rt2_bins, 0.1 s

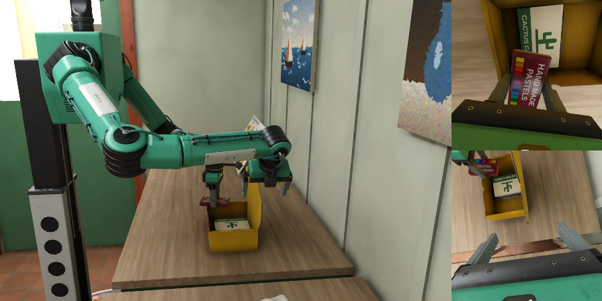R 638 -370 256, -1 50 -86, 100 0 -1, 110. L 503 -99 116, 0 0 -100, -25 -97 0, 57. Base. Camera 434 -1350 668, 9 96 -27, 100 -9 -1

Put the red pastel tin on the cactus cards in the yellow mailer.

0 128 128 128 128 128 128 0 140 120 126 127 128 142 133 128 128 128
